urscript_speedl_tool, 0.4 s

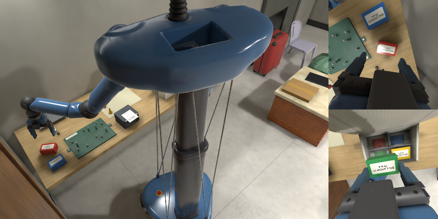R -2 1003 1347, -13 98 16, 73 -1 69, 85. L -728 1029 873, 2 99 -12, -99 0 -14, 94. Base. Camera 2049, -3 70 71, 100 4 0

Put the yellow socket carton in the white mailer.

speedl(in_tool([0.000, 0.000, 0.000, 0.00, 0.00, 0.00]), a=5) # right
rq_move(30) # right
speedl(in_tool([0.000, 0.000, 0.000, 0.00, 0.00, 0.00]), a=5) # left
rq_move(1) # left
set_base([0.002, 0.062, -0.057])
